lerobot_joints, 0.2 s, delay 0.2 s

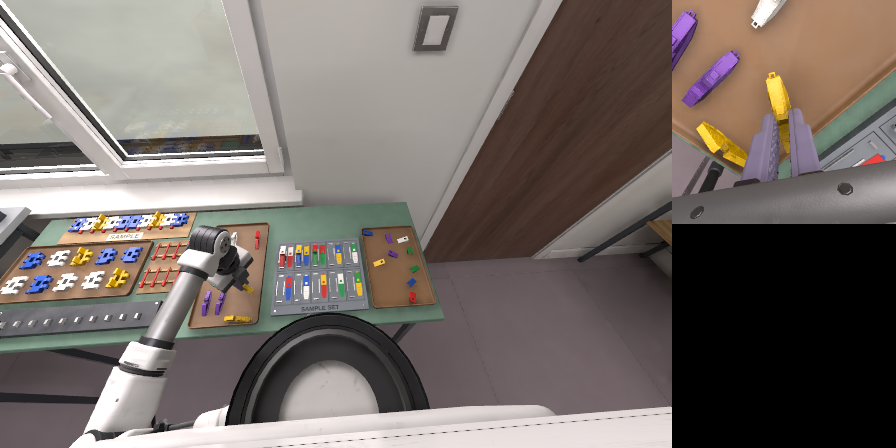R joints -104 63 98 120 117 97 -73, 550 251 54, 0 1 -100, 84 -54 0, 11. Torso joints 636. Base. Camera 244 -5 720, 61 -4 -79, -6 -100 0
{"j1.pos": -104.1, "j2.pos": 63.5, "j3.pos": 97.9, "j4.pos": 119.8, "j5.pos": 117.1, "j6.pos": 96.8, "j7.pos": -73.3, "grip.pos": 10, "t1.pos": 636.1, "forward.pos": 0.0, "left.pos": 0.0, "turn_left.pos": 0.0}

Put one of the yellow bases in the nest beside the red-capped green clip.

{"j1.pos": -91.7, "j2.pos": 63.7, "j3.pos": 97.9, "j4.pos": 123.8, "j5.pos": 116.6, "j6.pos": 98.4, "j7.pos": -69.7, "grip.pos": 0, "t1.pos": 636.0, "forward.pos": 0.0, "left.pos": 0.0, "turn_left.pos": 0.0}
